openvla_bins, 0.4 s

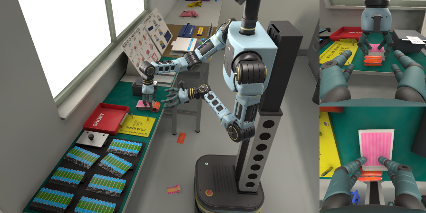R -59 -24 1425, 3 80 60, 20 -60 78, 24, tips 19 -21 131, 19 20 131, -19 44 133, -19 -37 132. L 35 -44 1375, -92 16 35, 19 -60 78, 91, tips 19 53 131, 19 -54 131, -19 -53 131, -19 54 131. Base. Camera 1675, -3 -80 -60

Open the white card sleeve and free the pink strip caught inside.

128 128 128 128 128 128 57 128 128 128 128 128 128 128 133 127 128 123 128 120 129 131 128 128 128 132 128 114 128 128 140 128 128 141 128 128 115 128 128 128 128
